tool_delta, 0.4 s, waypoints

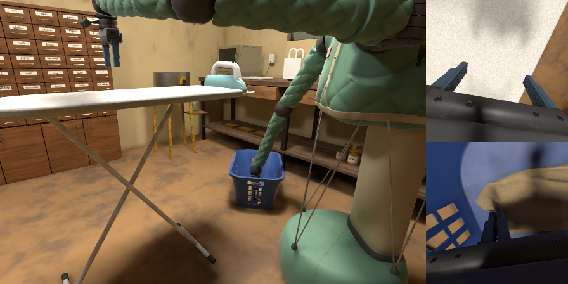R 308 938 1548, -6 95 -29, 19 30 93, 4. L -396 -11 972, -1 100 -1, -61 0 79, 110. Camera 981, 0 31 95, 100 0 0

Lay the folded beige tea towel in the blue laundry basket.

R499496517499500501528 L500500500
